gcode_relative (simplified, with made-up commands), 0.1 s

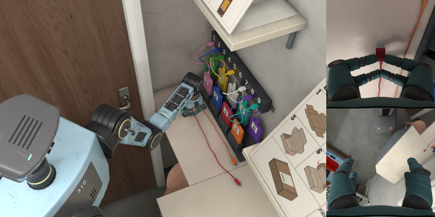R 330 -82 565, 0 0 -100, 0 100 0, 112, tips 19 -66 131, 19 66 131, -19 66 131, -19 -66 131. L 123 673 21, -2 2 -100, 60 80 0, 9, tips 19 13 107, 19 -13 107, -19 -6 108, -19 6 108. Base. Camera 502 -124 1240, -34 50 -80, 87 49 -6

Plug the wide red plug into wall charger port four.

T1 G91 G1 X0.1 Y0.3 Z0.0
T2 G91 G1 X0.0 Y0.0 Z0.0 A0.0 B0.0 C0.0 S0.0
